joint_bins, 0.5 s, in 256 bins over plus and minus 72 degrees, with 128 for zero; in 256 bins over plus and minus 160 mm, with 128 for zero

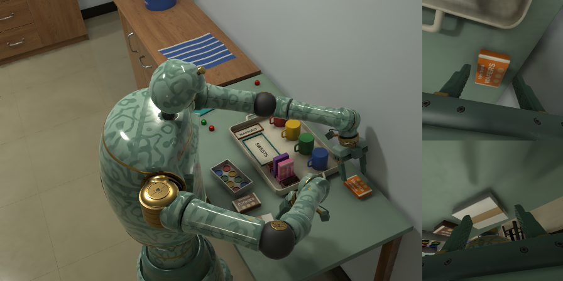R joints 98 25 -108 94 -97 98 35, 399 -101 865, -47 1 -88, -2 -100 0, 74. L joints 74 16 -54 51 92 -93 -8, 668 136 854, 17 -30 -94, 88 48 0, 74. Torso joints 285. Base. Camera 345 -1033 2110, -10 73 -67, 99 5 -10

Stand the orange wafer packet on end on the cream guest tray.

128 128 128 128 128 128 128 171 126 126 128 123 125 133 122 157 128 128 128 128
